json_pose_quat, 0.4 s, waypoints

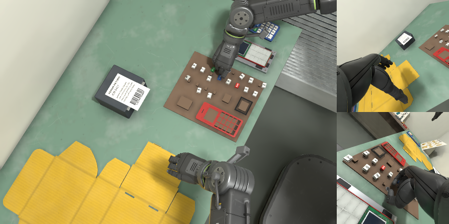R 555 -176 815, 0 0 -100, 0 100 0, 7, tips 14 25 91, 15 52 92, 5 37 62, -8 34 56, -18 33 50. L 484 176 1011, 0 0 -100, -100 0 0, 81, tips 13 10 103, 18 -89 104, 3 -90 105, -11 -90 102, -24 -88 86. Camera 378 309 2010, 22 -22 -95, -88 -47 -9
{"right": {"position": [0.555, -0.176, 0.815], "rotation": [0.002, 0.001, -1.000, -0.002], "gripper": 0.007, "thumb": [0.014, 0.025, 0.091], "index": [0.015, 0.052, 0.092], "middle": [0.005, 0.037, 0.062], "ring": [-0.008, 0.034, 0.056], "little": [-0.018, 0.033, 0.050]}, "left": {"position": [0.484, 0.176, 1.011], "rotation": [0.001, 0.707, -0.707, -0.001], "gripper": 0.081, "thumb": [0.013, 0.010, 0.103], "index": [0.018, -0.089, 0.104], "middle": [0.003, -0.090, 0.105], "ring": [-0.011, -0.090, 0.102], "little": [-0.024, -0.088, 0.086]}}

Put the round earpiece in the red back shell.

{"right": {"position": [0.550, -0.176, 0.804], "thumb": [0.014, 0.026, 0.091], "index": [0.015, 0.053, 0.092]}, "left": {"position": [0.484, 0.177, 1.011]}}
